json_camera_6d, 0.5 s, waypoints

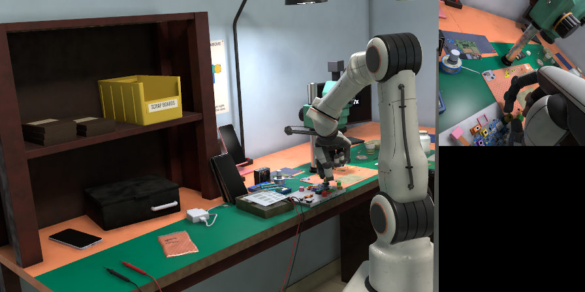R 356 112 1757, 11 96 26, 30 -28 91, 0, tips 12 54 155, 38 77 157, 9 63 99, -14 60 88, -31 57 79. Camera 560, -8 -97 -22
{"arm": {"position": [0.356, 0.112, 1.757], "rotation": [-0.946, 0.024, 0.324, 0.305, -0.281, 0.910], "gripper": 0.000, "thumb": [0.012, 0.054, 0.155], "index": [0.038, 0.077, 0.157], "middle": [0.009, 0.063, 0.099], "ring": [-0.014, 0.060, 0.088], "little": [-0.031, 0.057, 0.079]}}

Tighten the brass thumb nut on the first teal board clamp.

{"arm": {"position": [0.356, 0.112, 1.757], "rotation": [-0.946, 0.024, 0.325, 0.305, -0.281, 0.910], "gripper": 0.000, "thumb": [0.020, 0.056, 0.155], "index": [0.031, 0.074, 0.156], "middle": [0.009, 0.063, 0.099], "ring": [-0.014, 0.060, 0.087], "little": [-0.031, 0.057, 0.079]}}
